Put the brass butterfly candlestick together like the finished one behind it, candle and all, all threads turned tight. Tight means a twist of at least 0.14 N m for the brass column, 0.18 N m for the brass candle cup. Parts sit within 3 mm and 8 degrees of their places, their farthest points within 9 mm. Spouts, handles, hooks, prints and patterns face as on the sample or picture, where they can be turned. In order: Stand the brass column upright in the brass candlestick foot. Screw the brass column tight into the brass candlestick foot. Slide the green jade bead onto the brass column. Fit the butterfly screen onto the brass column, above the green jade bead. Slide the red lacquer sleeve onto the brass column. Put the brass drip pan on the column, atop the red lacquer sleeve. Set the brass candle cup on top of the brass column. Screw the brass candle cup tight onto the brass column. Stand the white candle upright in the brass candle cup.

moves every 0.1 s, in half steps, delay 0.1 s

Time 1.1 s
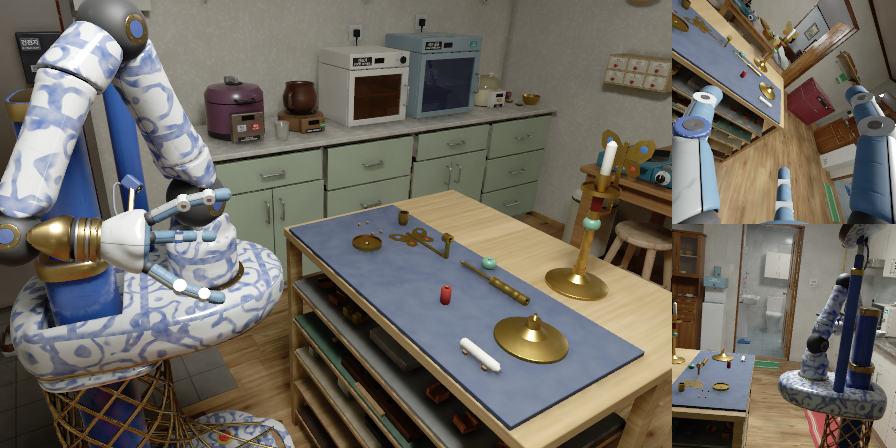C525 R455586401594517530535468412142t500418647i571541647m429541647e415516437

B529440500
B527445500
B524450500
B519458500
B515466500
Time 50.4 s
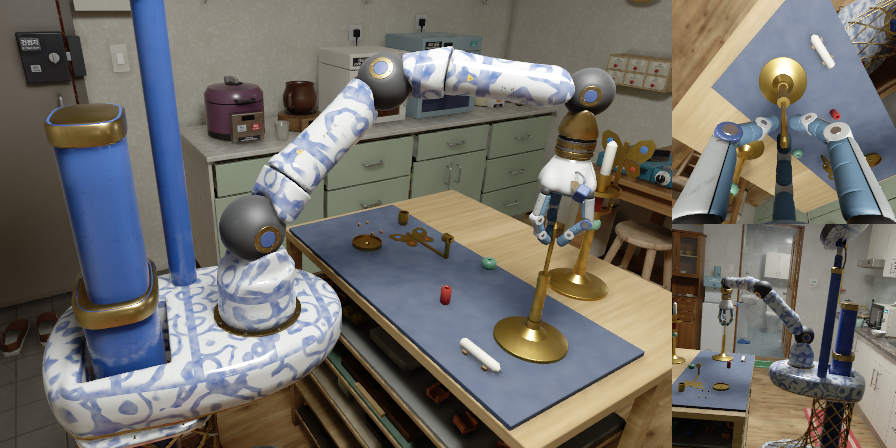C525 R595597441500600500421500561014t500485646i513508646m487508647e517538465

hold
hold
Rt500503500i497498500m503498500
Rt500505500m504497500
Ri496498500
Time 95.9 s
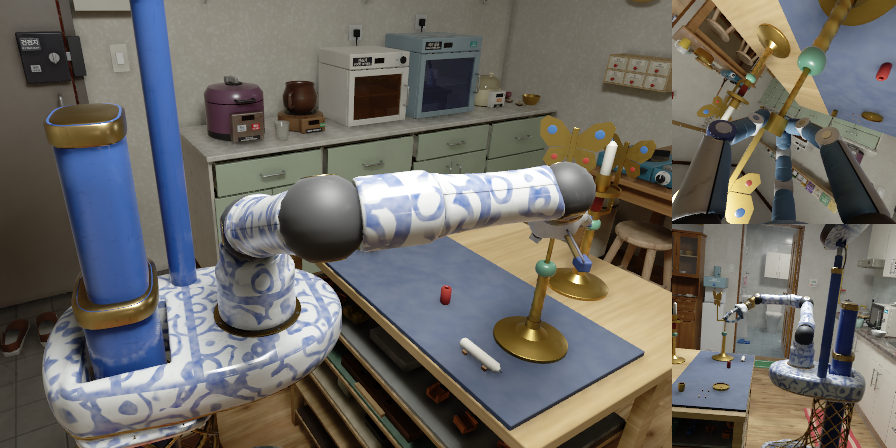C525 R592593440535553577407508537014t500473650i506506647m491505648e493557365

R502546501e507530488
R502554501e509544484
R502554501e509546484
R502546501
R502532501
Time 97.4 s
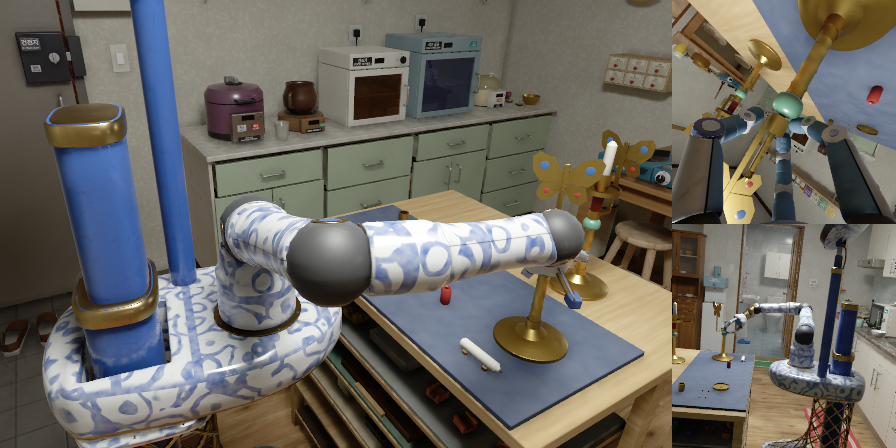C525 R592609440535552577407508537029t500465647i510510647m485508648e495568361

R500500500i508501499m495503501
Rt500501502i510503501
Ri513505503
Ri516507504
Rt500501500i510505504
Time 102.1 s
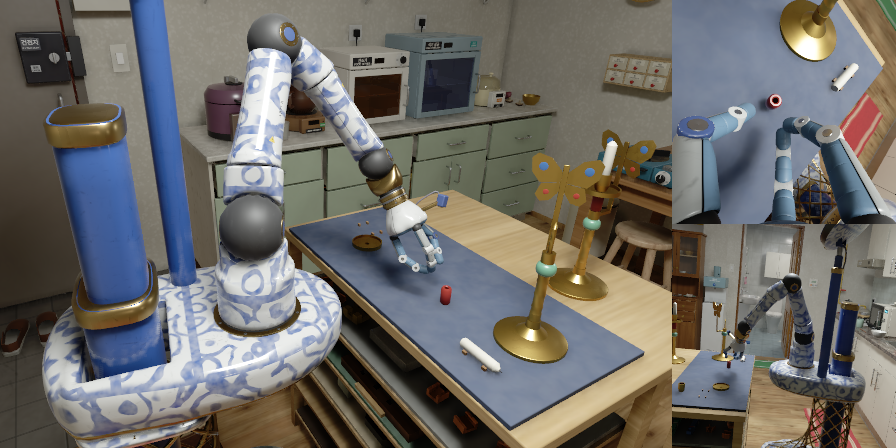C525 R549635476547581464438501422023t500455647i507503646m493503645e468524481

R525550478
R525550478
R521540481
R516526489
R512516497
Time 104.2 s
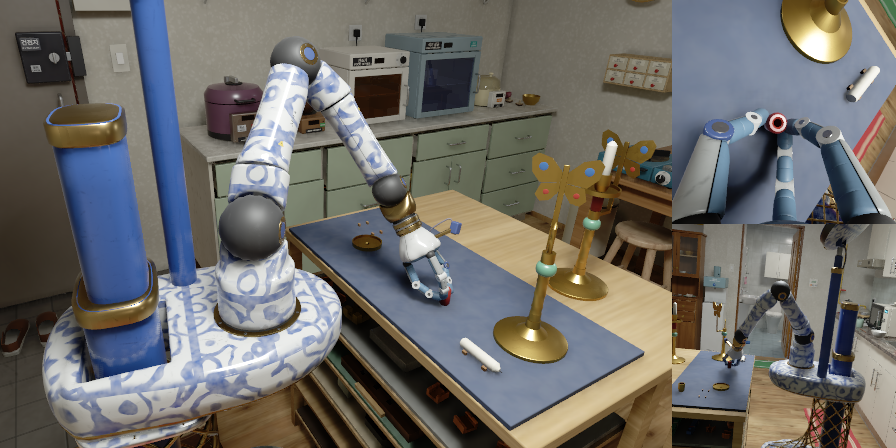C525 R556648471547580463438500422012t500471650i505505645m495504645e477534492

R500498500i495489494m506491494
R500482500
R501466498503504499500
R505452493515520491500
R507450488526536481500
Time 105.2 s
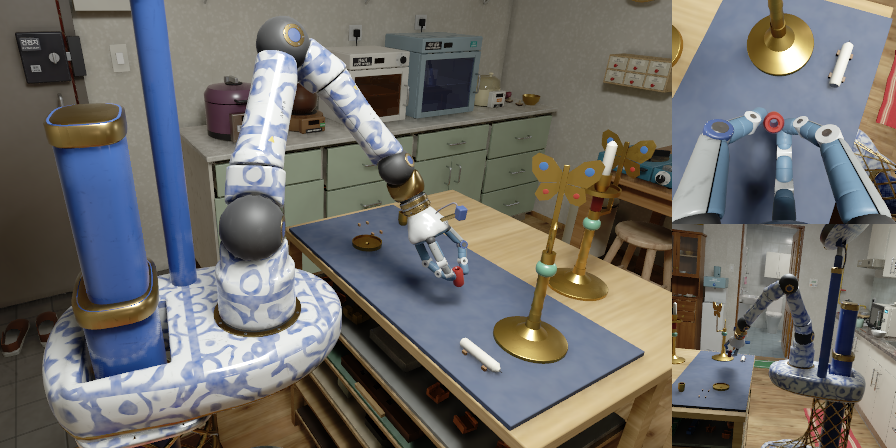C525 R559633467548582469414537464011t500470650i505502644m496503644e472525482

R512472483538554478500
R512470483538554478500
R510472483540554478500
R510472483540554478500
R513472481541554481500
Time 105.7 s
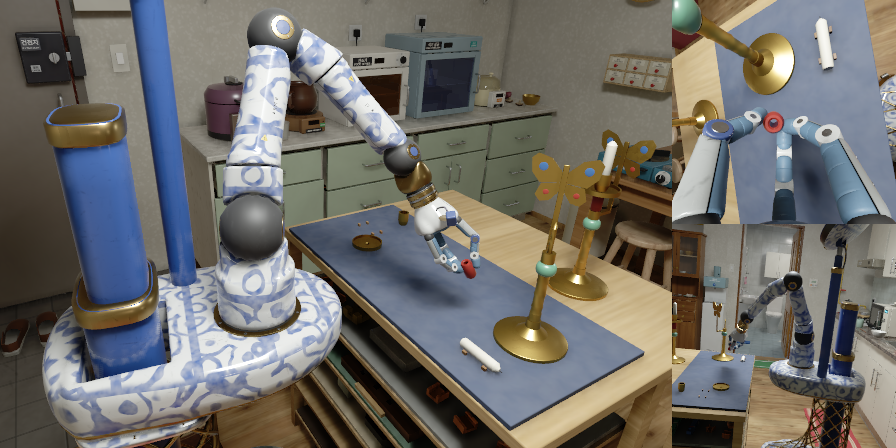C525 R562626462550583475420555523011t500470650i505502644m496503644e469521477

R513470481540554483500
R512470483540554483500
R510472483540556483500
R510472483542556484500
R512472483541554486500
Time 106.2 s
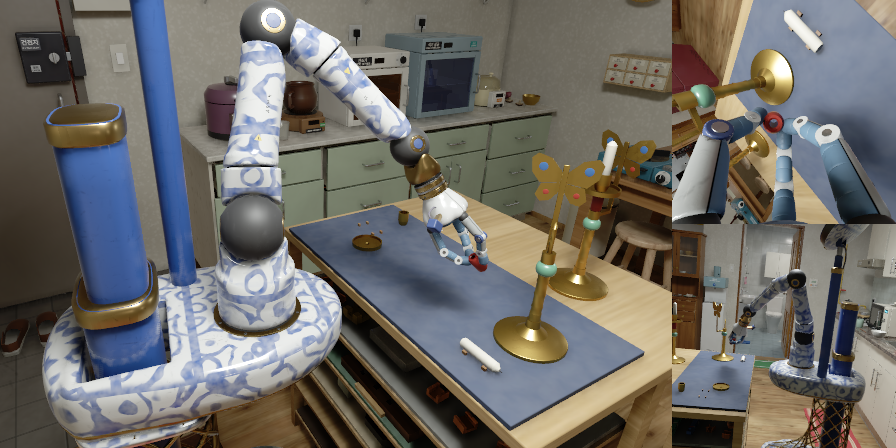C525 R564619458552584481454546576011t500470650i505502644m496503643e467518471

R512472483541554487500
R512472483542554488500
R511470481542556488500
R511470481542554488500
R512472483542554488500e492498492
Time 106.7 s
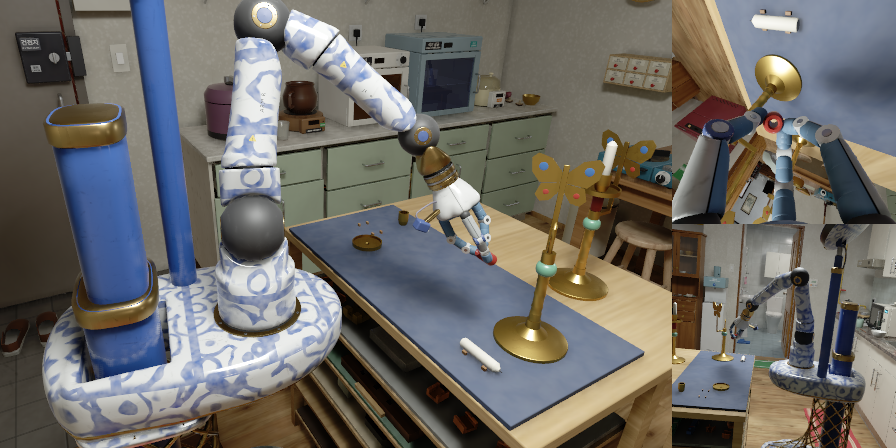C525 R567611453553584488502513599011t500470650i505502644m496503643e465515465

R512472483543556491500
R512472483543556493500
R512472483543554493500
R510472483544554493500
R510472483544554495500
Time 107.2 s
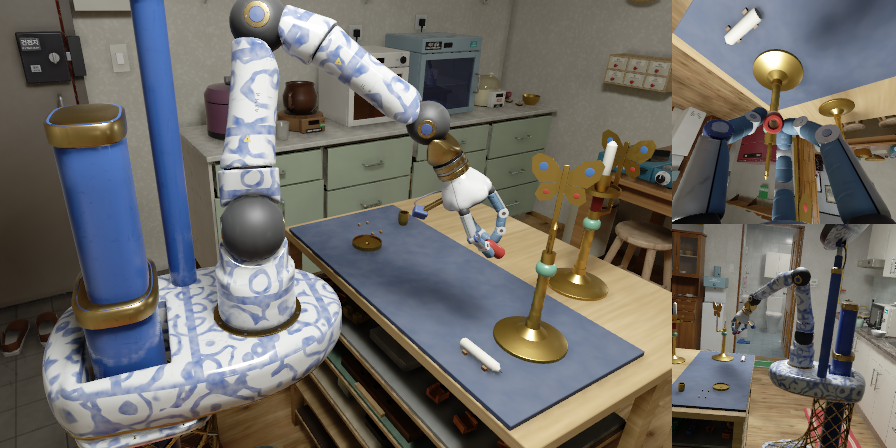C525 R570604449554584494549474583011t500470650i505502644m496503643e464515464

R512472483544554495500
R513472481544556495500e506504511
R511472481545554498500e507504514
R512472483544554500500
R512472483544554500500
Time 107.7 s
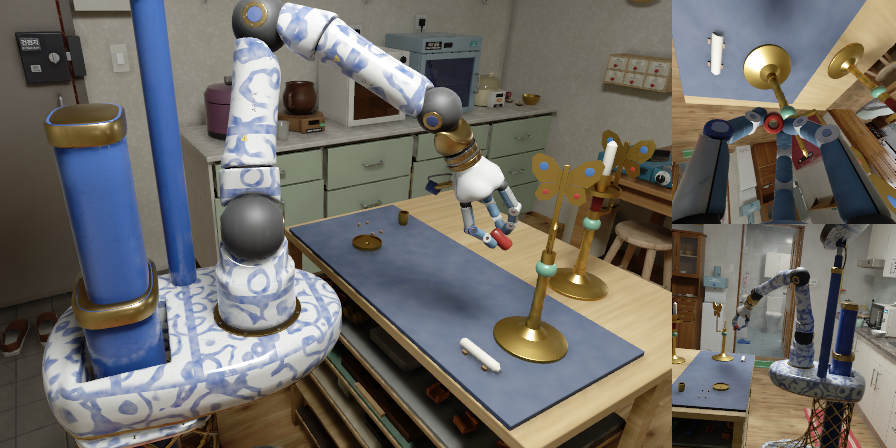C525 R573597444555583501578448533011t500470650i505502644m496502643e465515465

R512472483544554500500
R511472481546556501500
R511472481545554502500
R513472481547554503500e520506509
R513472481546554505500
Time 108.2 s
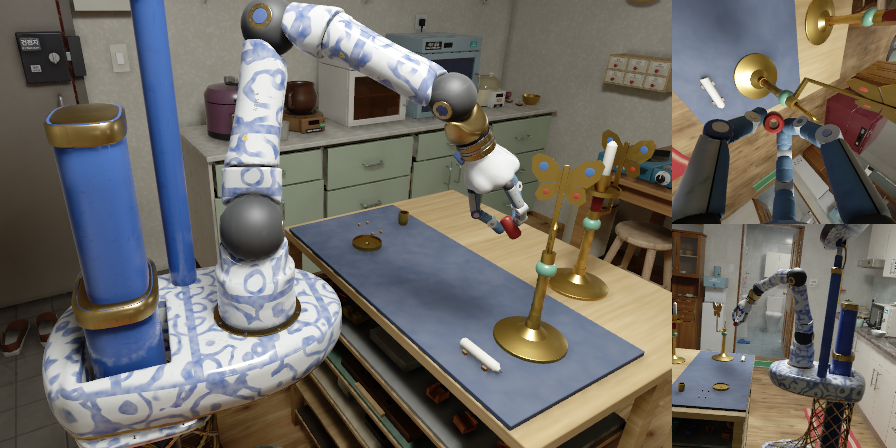C525 R576589440556583507580448471011t500469650i505502644m496502643e468516467

R512474483546554505500
R512472483546554505500
R510472483545554507500
R512474483544552509500e524506504
R514476484542550508500
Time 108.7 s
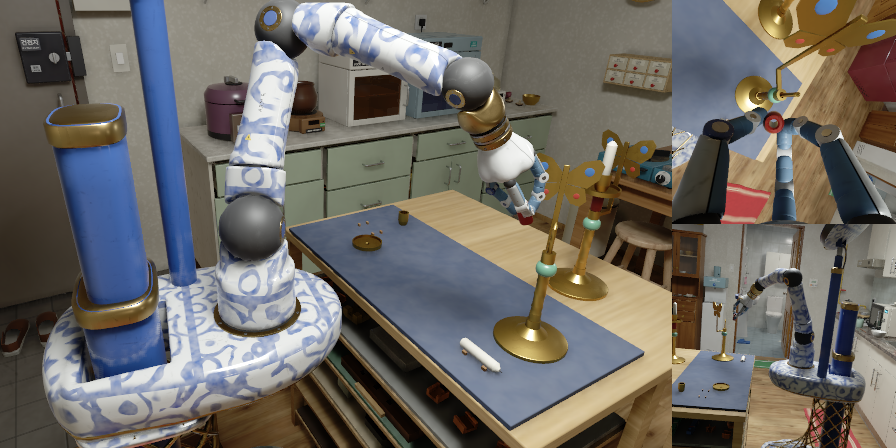C525 R579582435556582514555476420011t500469650i505502644m496502643e474517468

R526488490534542506500
R538500497526532505500
R540510504515518505500
R530512507
R515508505
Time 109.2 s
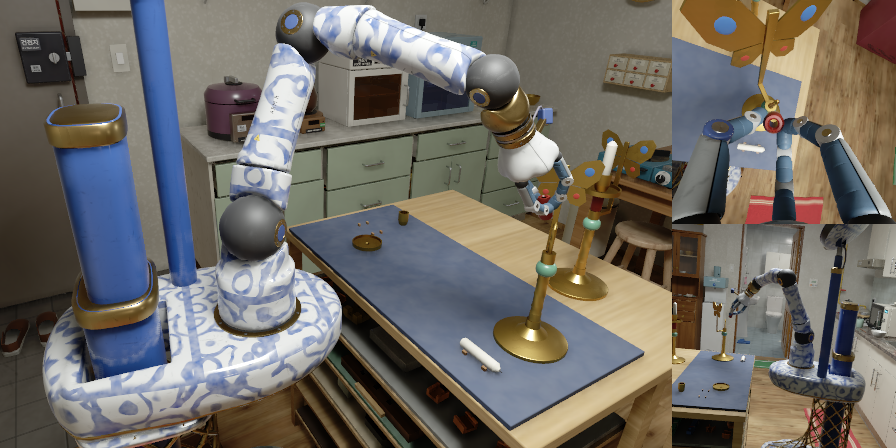C525 R587581434556581518530500405011t500469650i505502644m496502643e482519467

R505502502
hold
hold
hold
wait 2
R501498498499500506500
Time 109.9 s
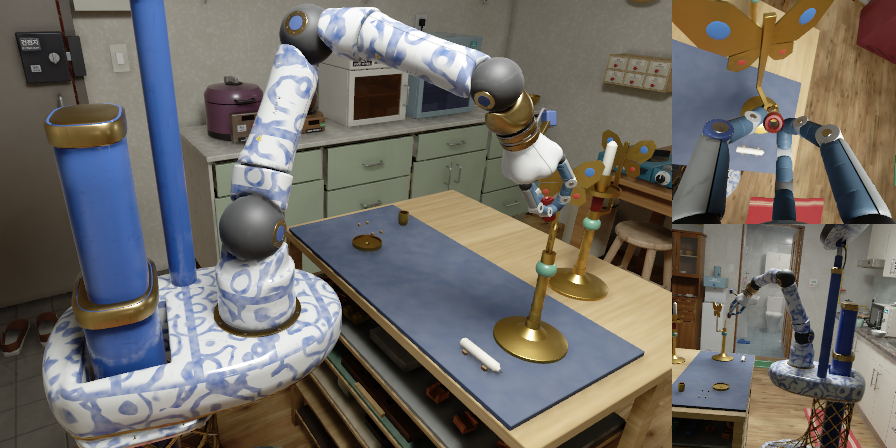C525 R588581435556581518531500405011t500469650i505502644m496502643e484519467

R501496498498500514500
R503496497497500523500
R503498497496500529500
R502498495498500525500
R502498496499500517500
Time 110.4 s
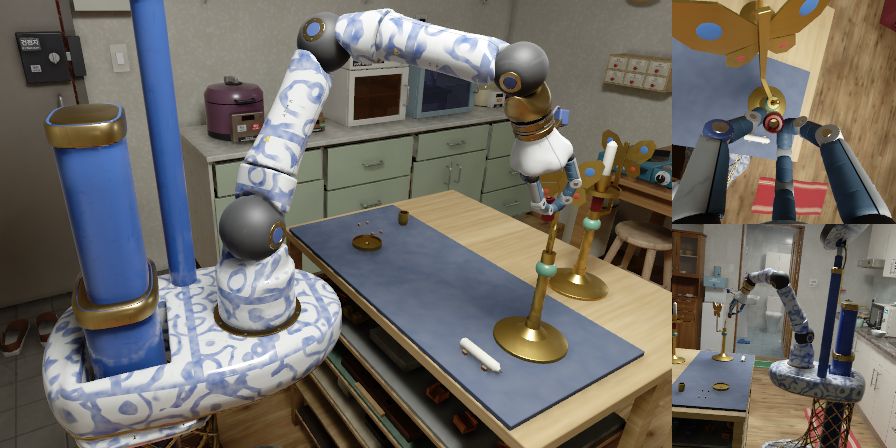C525 R588581434542590515530502405011t500469650i505502644m497502643e491522468

hold
R500500500499500502500
hold
hold
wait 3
R513500506502500495500
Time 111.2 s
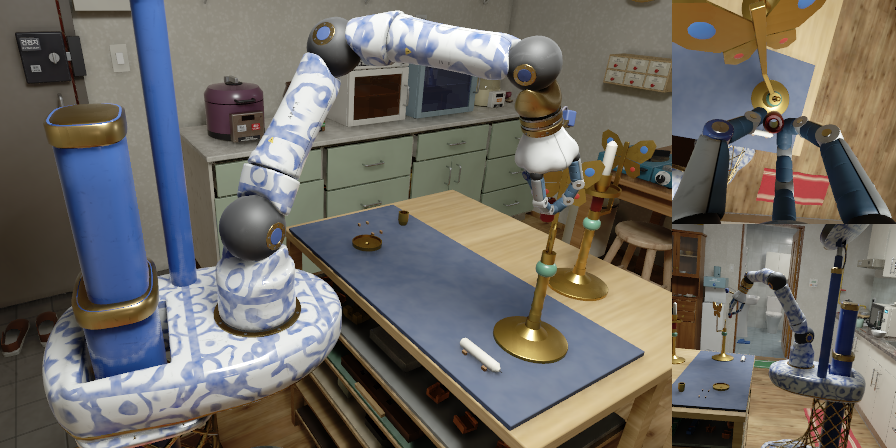C525 R588581434537592515530503405011t500469650i505502644m497502643e495524468

R526504509504500491500
R532510512503500488500
R526516509503500488500
R515520506
R504522502
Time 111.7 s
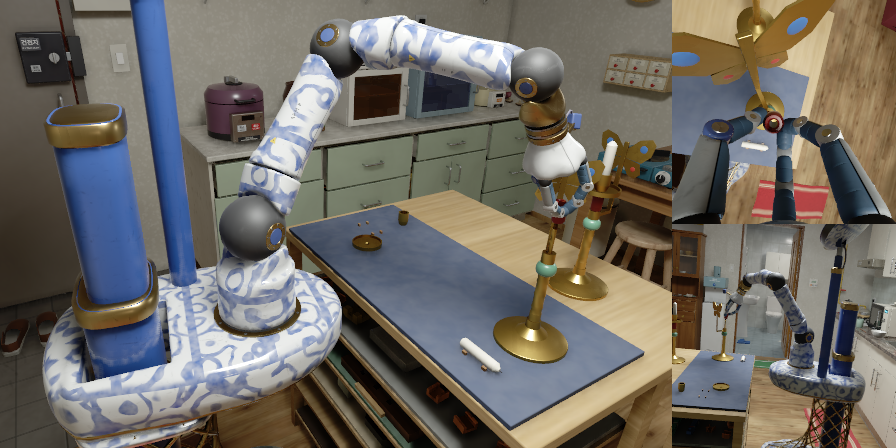C525 R594583437544588517531503405011t500469650i505502644m497502643e497525468

R500522500
R500520500
R501512498
hold
hold
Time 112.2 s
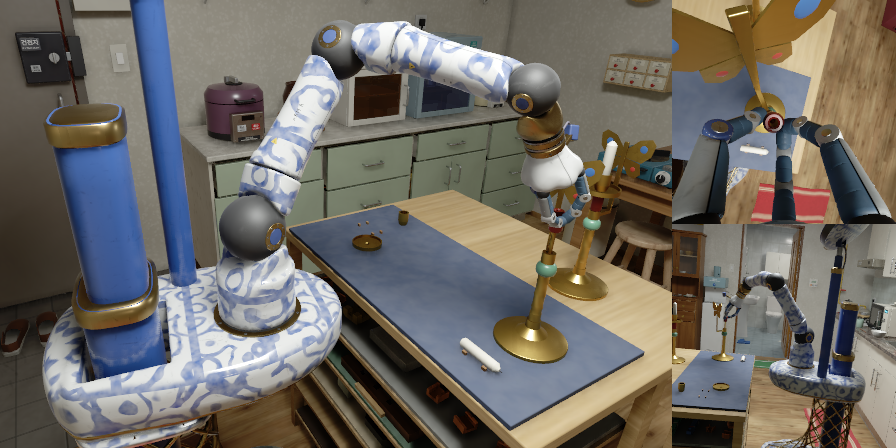C525 R594587437544588518531504405011t500469650i505501644m496502643e497525468

R501516498
R501532498
R501544498
R499546497
R499538497
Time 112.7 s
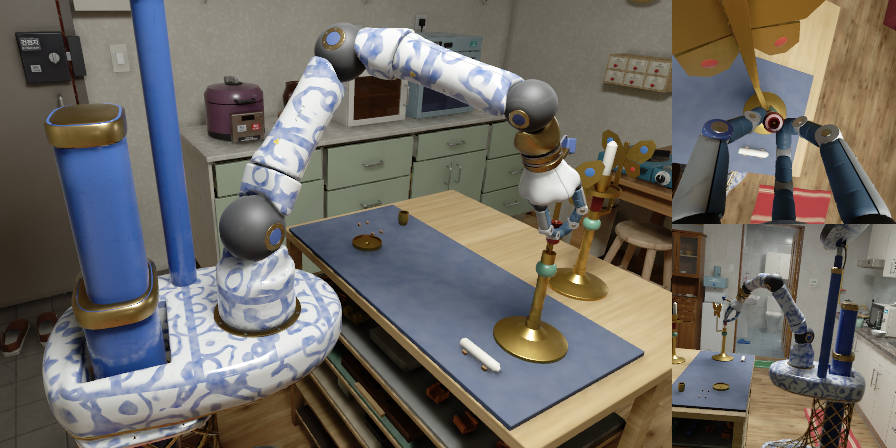C525 R594594437544588518531504405011t500469650i505501644m496502643e499526469

R501524498
R501510498
hold
R501502498
hold
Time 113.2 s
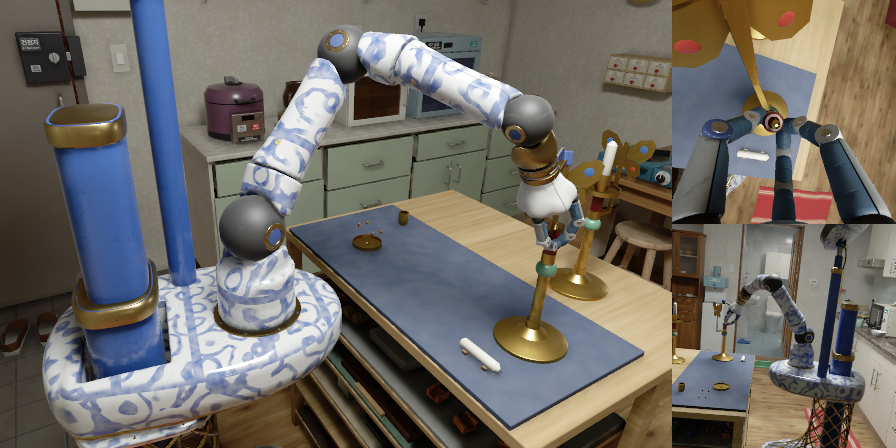C525 R594598437545588518531504405011t500468650i505501644m497501643e500527469

hold
Rt500495499i504502500m495503501
Rt500493499m496502500
Rt500495498
Rt500492499i504503500m496503500
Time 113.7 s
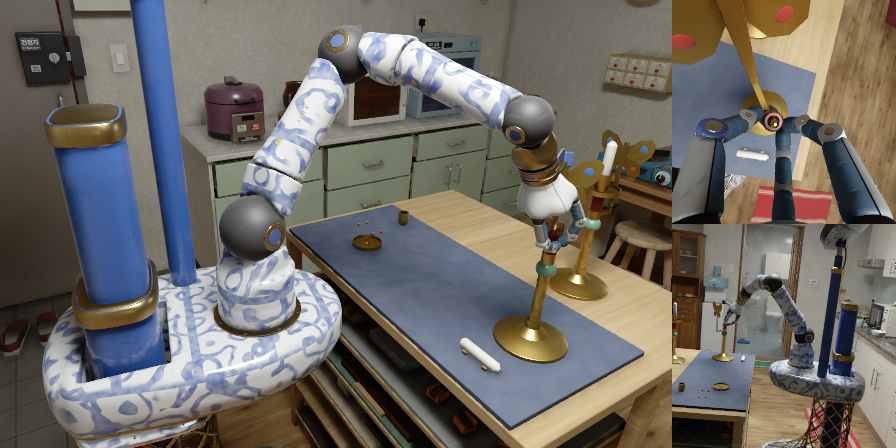C525 R595599436544588518530504405018t500463649i508502644m494502643e500527469

Rt500498499i504503500m496503500
Rt500502499i504504500m495504501
Rt500506499i505505501m494504502
Rt500505499i506505502m493505503
Rt500503499i507505502m493504502
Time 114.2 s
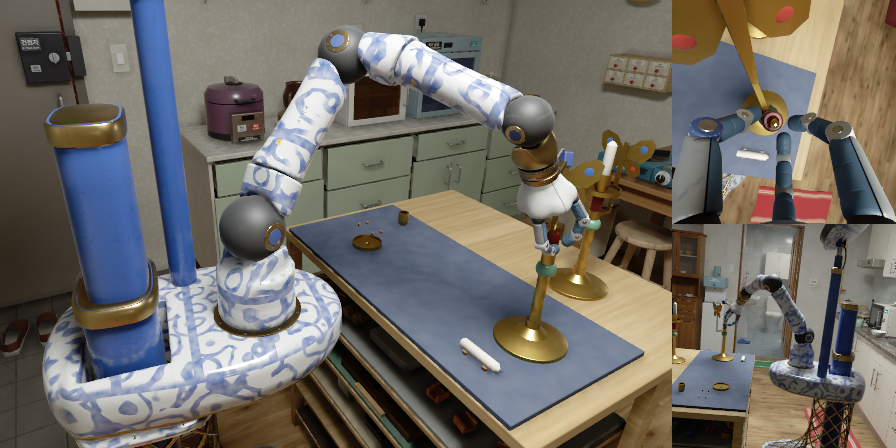C525 R595599436545588517531503405028t500464648i514507644m487507644e500527470

Ri507504502m493504502
Ri506504501m493504501
hold
R498498499t500503500i507504501m492505501
R493484495t500498499i510506500m489506500
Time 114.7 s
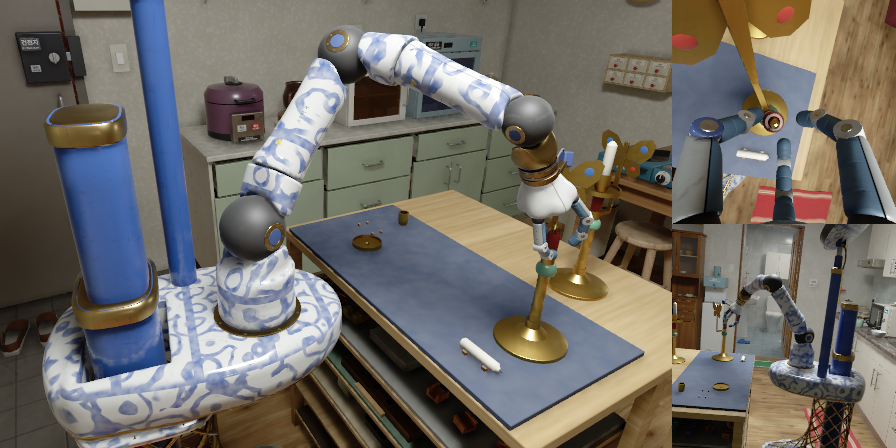C525 R595599436545588518531503405041t500465647i522513646m478513646e500527470

R485470489t500491499i514508500m486508500
R464458486499500502500t500483499i516509500m484509500
R442456492498498504500t500482500i517510500m484510500
R413478503496498505500t500485500i515509500m485509500
R391506513494496508500e413480523
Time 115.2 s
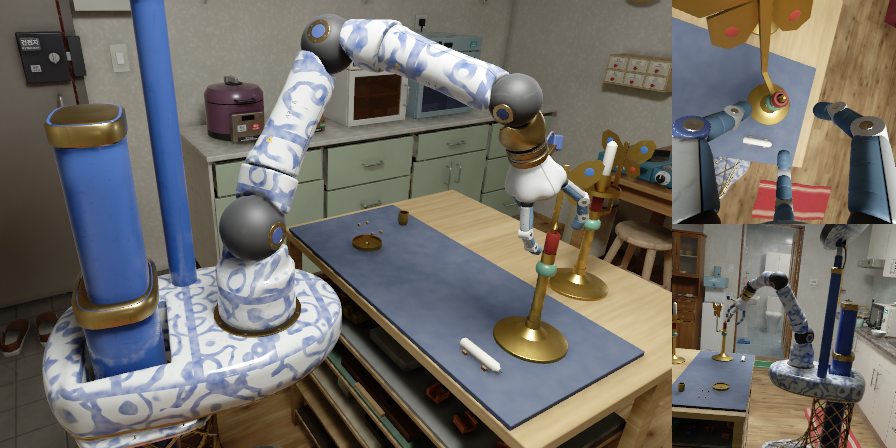C525 R585590434544588517531503405083t500449646i542524647m458524647e493523468

R379526527493494512500m495503500e411494544
R379534545492494514500e413512562
R389538569492494514500e414528576
R404540589492494514500e419544580
R418544601494494515500e418552575
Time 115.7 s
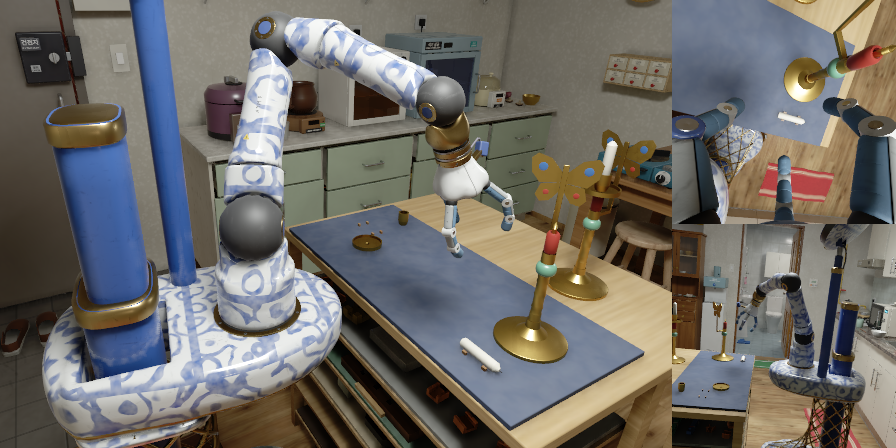C525 R556598446535593513535500406098t500443646i549528647m451529647e470523480

R424546607494494515500e419556565
R428546608494494513500e418556556
R427546610494494513500e416556546
R427546610494494513500e417556533
R427544610496494514500e422554522
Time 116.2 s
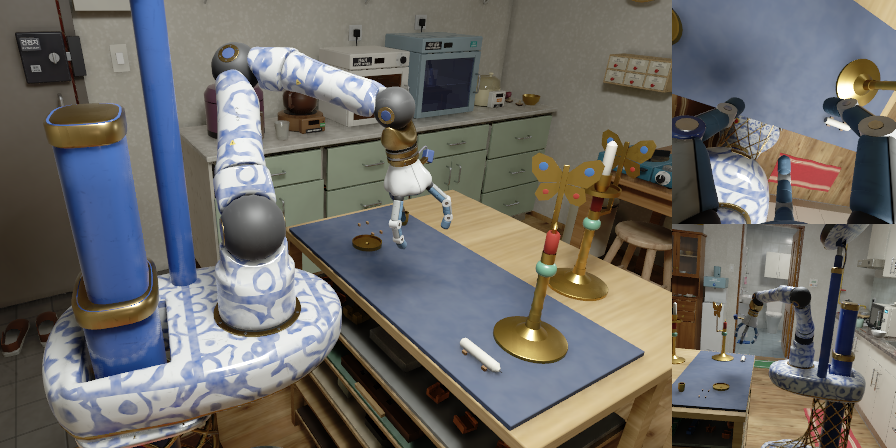C525 R536610473524597508540498408098t500443646i549529647m451529647e447537496

R426544612496494514500e427552516
R429546611496494514500e434548510
R435546611496492514500e449542506
R444544613496492514500e465538509
R463542617496494514500e492534518
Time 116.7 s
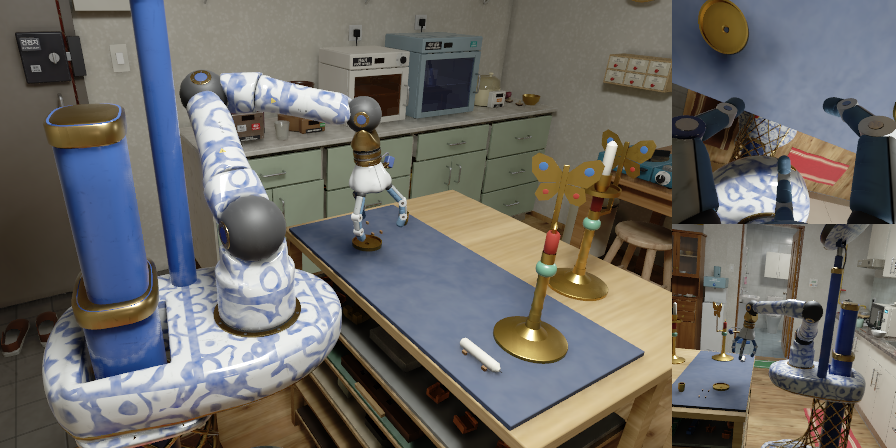C525 R518621502513599504546498411098t500443646i549529647m451529647e429551500

R484540620496494514500e520532529
R508536620497494512500e547530536
R522532613499494513500e564530539
R526536595500496511500
R522542573501496507500
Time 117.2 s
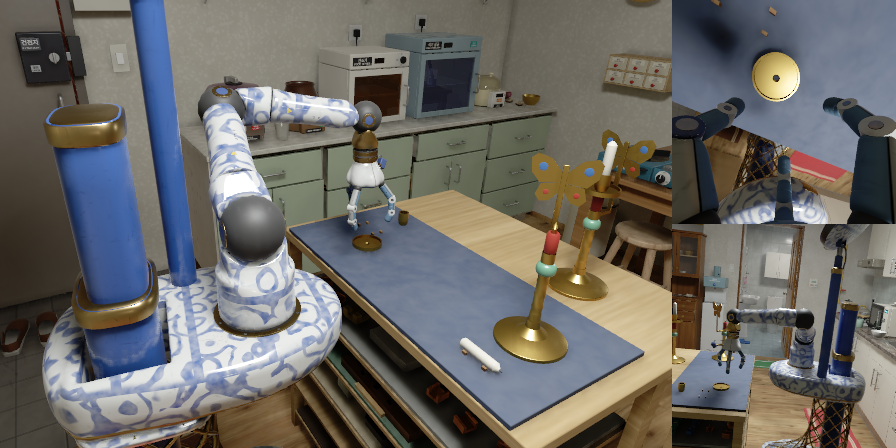C525 R517630531502600500550499414098t500443646i549529647m451529647e436560508

R513542541
R506532516
R501518503502500501500
hold
hold
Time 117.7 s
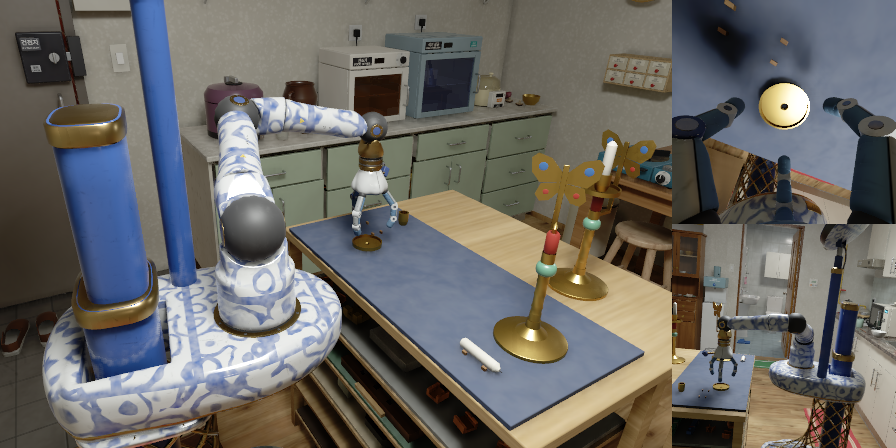C525 R519638539500600500552500414098t500443646i549529647m451529647e443566512

R500500500
hold
hold
R503514499e504494500
R503530499e509490500
R500546500e507502503
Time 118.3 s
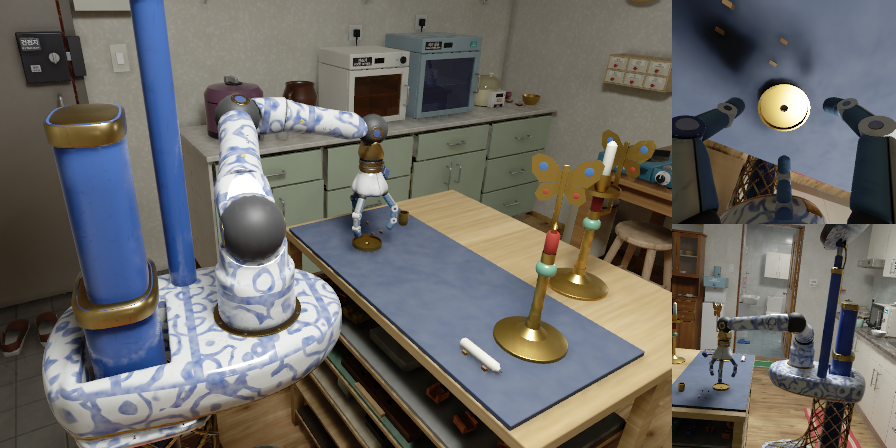C525 R520640539500600500551500414098t500443646i549529647m451529647e443565512

R500554500e506518507
R500546500e508514506
R501530498e505504502
Re504496500
R500504500
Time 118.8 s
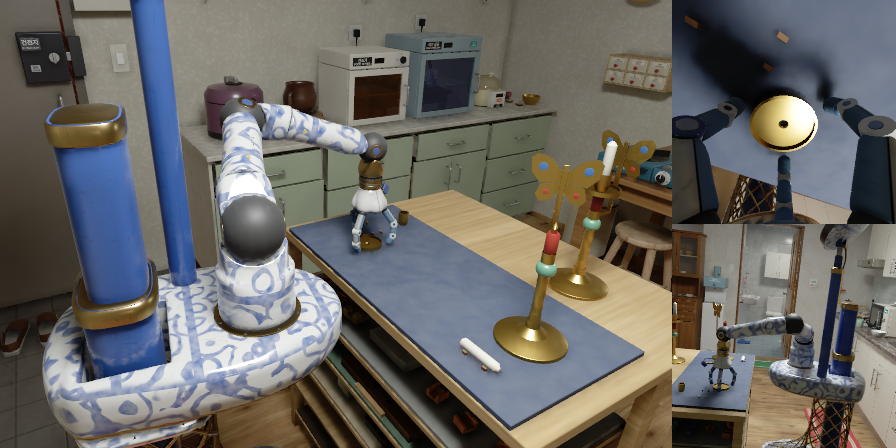C525 R520651539500600500551500414098t500443646i549529647m451529647e445567513

hold
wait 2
R500502500
R500508500
R500510500
R501508498
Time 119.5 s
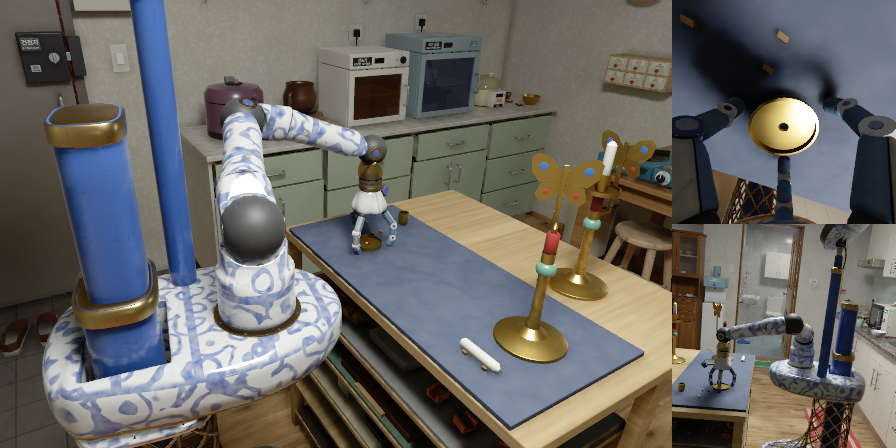C525 R520652539500600500552500414098t500443646i549529647m451529647e445567513

R500500500
hold
hold
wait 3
R501498498
R501496498
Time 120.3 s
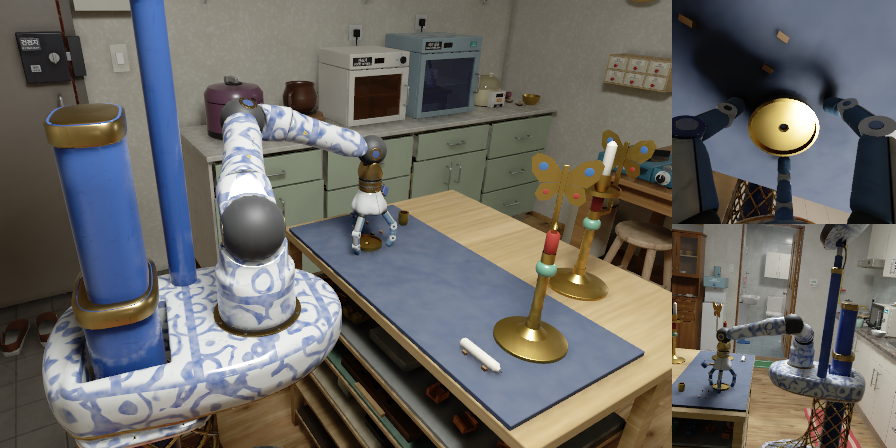C525 R520652539500600500552500414098t500443646i549529647m451529647e445567513

R500496500
hold
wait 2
Rt500507500i496497500m504498500
hold
Ri496497500m504498500
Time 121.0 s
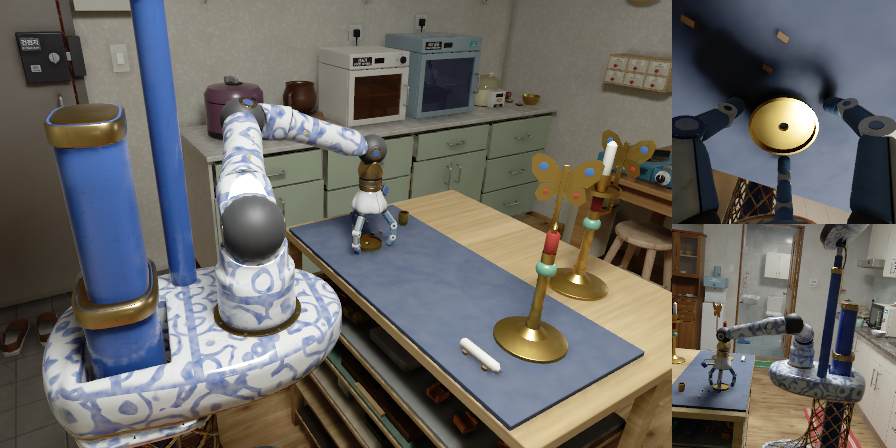C525 R520651539500600500552500414097t500444646i549528647m451528647e445567513

Rt500504500i495498500m504497500
Rt500504500i495498500m504497500
Rt500504500i495498500m504497500
Rt500505500i496497500m504498500
Rt500505500i496497500m504498500
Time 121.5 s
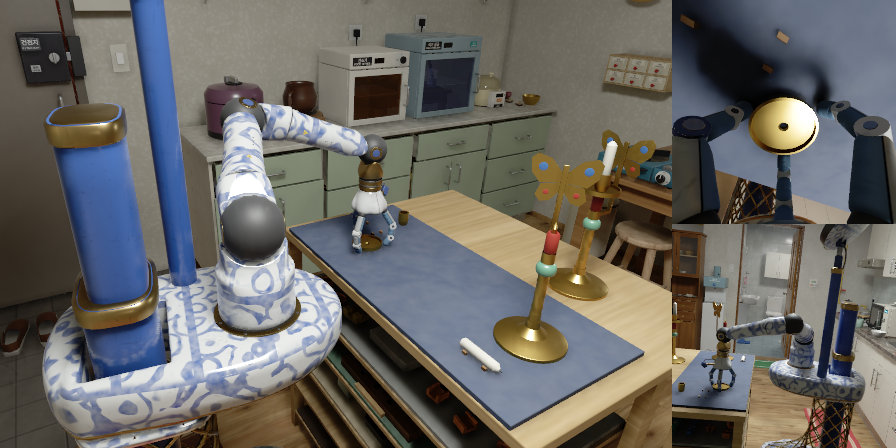C525 R520651539500600500552500414081t500453646i542525647m457524647e445567513

Rt500500501i496497500m504498500
Rt500501500i499499500m501499500
Rt500509499i488493498m512493498
Rt500519496i478488494m522487494
Rt500524493i471483490m529483490
Rt500523494
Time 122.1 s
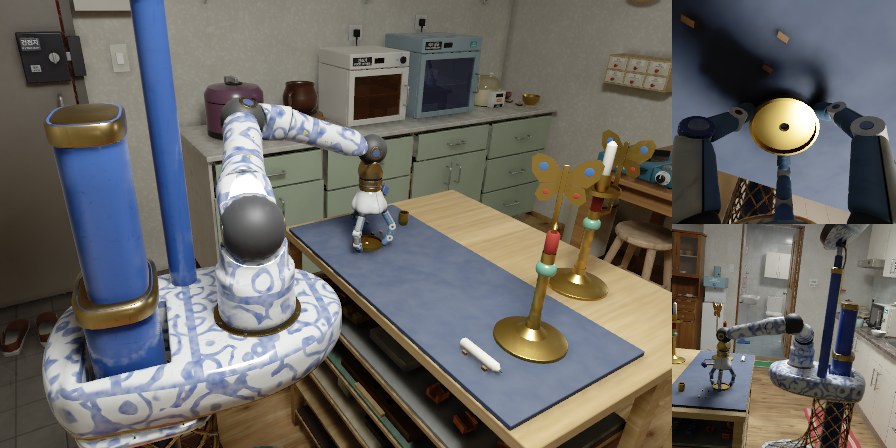C525 R520651539500600500552500414073t500456647i539522646m461522646e446567513

hold
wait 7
R499482497
R497464492500504500500
R487448466500514500500
R476442435498528499500
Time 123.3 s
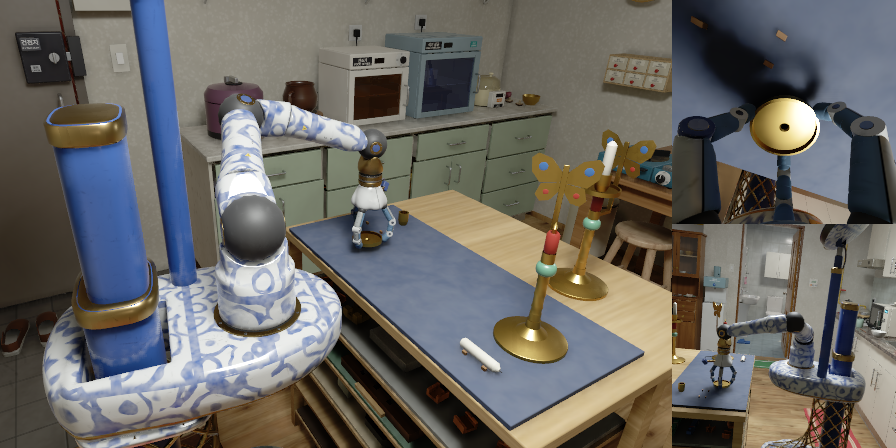C525 R519647538500600500550500413073t500457646i539522646m461522646e445565512

R468440405498540499500
R466446389500548500500i471485491m529484491
R483446381500552500500e464466469
R505442380498554499500
R530438387497554501500
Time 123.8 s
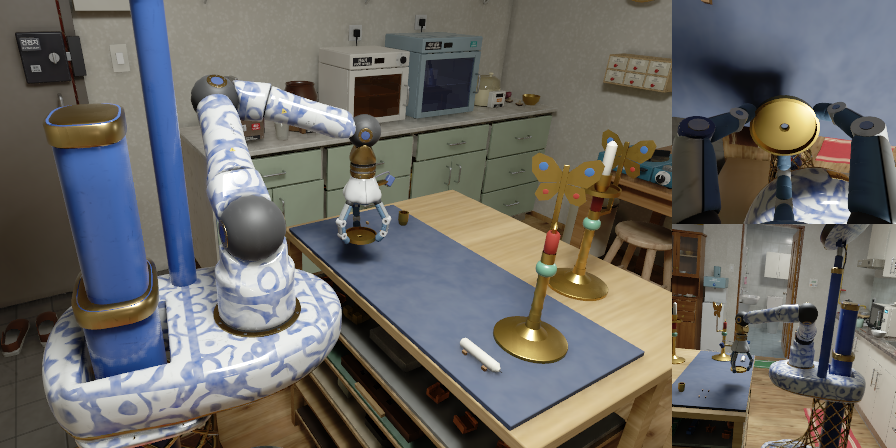C525 R513633512501600501513501401073t500457646i539523646m461522646e434554504

R550436393497552501500
R559436397497552501500e562480508
R561436398497552501500e571482507
R562436399498550499500e580480503
R563434397498550499500e587478497
